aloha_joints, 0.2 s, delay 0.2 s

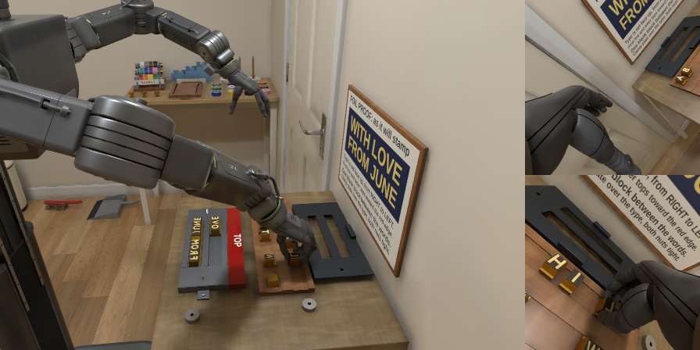R joints 88 32 -125 88 41 -43 90, 595 -159 35, 0 0 -100, 100 0 0, 15, tips 13 25 104, 20 52 105, 5 53 105, -8 34 53, -18 33 48. L joints 113 66 -122 113 70 -46 42, 529 264 213, 0 0 -100, -97 26 0, 81, tips 13 10 103, 18 -89 104, 3 -90 105, -11 -90 102, -24 -88 86. Torso joints 853. Base. Camera 462 -766 555, 9 88 -47, 99 -11 0
[1.974, 1.146, -2.132, 1.980, 1.221, -0.797, 0.732, 1.00, 0.013, 0.010, 0.103, 0.018, -0.089, 0.104, 0.003, -0.090, 0.105, -0.011, -0.090, 0.102, -0.024, -0.088, 0.086, 1.528, 0.556, -2.178, 1.530, 0.713, -0.743, 1.576, 0.19, 0.013, 0.025, 0.104, 0.020, 0.052, 0.105, 0.005, 0.053, 0.105, -0.008, 0.034, 0.053, -0.018, 0.033, 0.048, 0.853, 0.000, 0.000, 0.000]

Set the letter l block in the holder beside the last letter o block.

[1.972, 1.146, -2.133, 1.981, 1.217, -0.795, 0.735, 1.00, 0.013, 0.010, 0.103, 0.018, -0.089, 0.104, 0.003, -0.090, 0.105, -0.011, -0.090, 0.102, -0.024, -0.088, 0.086, 1.562, 0.571, -2.180, 1.563, 0.738, -0.757, 1.562, 0.00, 0.015, 0.044, 0.098, 0.018, 0.041, 0.102, 0.005, 0.044, 0.101, -0.008, 0.034, 0.051, -0.018, 0.033, 0.046, 0.855, 0.000, 0.000, 0.000]
